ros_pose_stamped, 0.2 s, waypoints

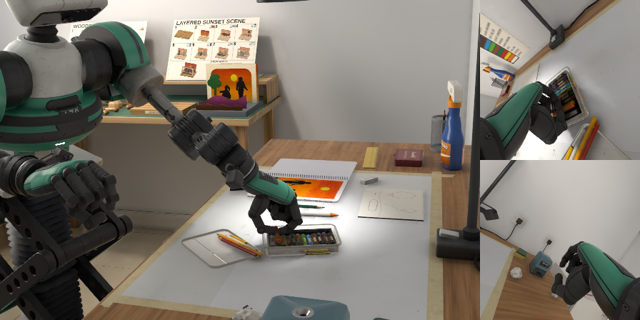R 559 -288 170, 73 4 -68, 68 3 73, 5, tips 18 32 106, 18 62 108, 7 43 74, -10 40 66, -22 39 60. L 627 67 22, -8 11 -99, -75 -66 -1, 0, tips 18 -37 106, 20 -53 108, 7 -44 63, -10 -43 56, -22 -42 51. Base. Camera 1191 -841 484, -56 78 -28, 82 57 -5
right_pose: {position: {x: 0.5587, y: -0.2884, z: 0.1703}, orientation: {x: 0.635, y: 0.663, z: 0.289, w: 0.273}}
right_gripper: {position: 0.0054}
right_thumb: {thumb_x: 0.0178, thumb_y: 0.0323, thumb_z: 0.1062}
right_index: {index_x: 0.0180, index_y: 0.0619, index_z: 0.1077}
right_middle: {middle_x: 0.0065, middle_y: 0.0435, middle_z: 0.0740}
right_ring: {ring_x: -0.0101, ring_y: 0.0404, ring_z: 0.0657}
right_little: {little_x: -0.0215, little_y: 0.0387, little_z: 0.0596}
left_pose: {position: {x: 0.6273, y: 0.0671, z: 0.0222}, orientation: {x: -0.909, y: 0.411, z: 0.057, w: 0.034}}
left_gripper: {position: 0.0000}
left_thumb: {thumb_x: 0.0181, thumb_y: -0.0366, thumb_z: 0.1055}
left_index: {index_x: 0.0200, index_y: -0.0531, index_z: 0.1077}
left_middle: {middle_x: 0.0065, middle_y: -0.0445, middle_z: 0.0629}
left_ring: {ring_x: -0.0105, ring_y: -0.0425, ring_z: 0.0559}
left_little: {little_x: -0.0220, little_y: -0.0418, little_z: 0.0513}
base: {forward: 0.0000, left: 0.0000, turn_left: 0.000}

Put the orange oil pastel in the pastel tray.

right_pose: {position: {x: 0.5588, y: -0.2885, z: 0.1702}, orientation: {x: 0.635, y: 0.663, z: 0.289, w: 0.273}}
right_gripper: {position: 0.0056}
right_thumb: {thumb_x: 0.0179, thumb_y: 0.0324, thumb_z: 0.1062}
right_index: {index_x: 0.0175, index_y: 0.0616, index_z: 0.1077}
right_middle: {middle_x: 0.0065, middle_y: 0.0431, middle_z: 0.0735}
right_ring: {ring_x: -0.0102, ring_y: 0.0399, ring_z: 0.0649}
right_little: {little_x: -0.0212, little_y: 0.0386, little_z: 0.0596}
left_pose: {position: {x: 0.6275, y: 0.0671, z: 0.0168}, orientation: {x: -0.909, y: 0.411, z: 0.058, w: 0.034}}
left_thumb: {thumb_x: 0.0192, thumb_y: -0.0456, thumb_z: 0.1012}
left_index: {index_x: 0.0210, index_y: -0.0432, index_z: 0.1009}
left_middle: {middle_x: 0.0065, middle_y: -0.0446, middle_z: 0.0629}
left_ring: {ring_x: -0.0107, ring_y: -0.0428, ring_z: 0.0555}
left_little: {little_x: -0.0214, little_y: -0.0413, little_z: 0.0516}
base: {forward: -0.0002, left: -0.0002, turn_left: -0.001}
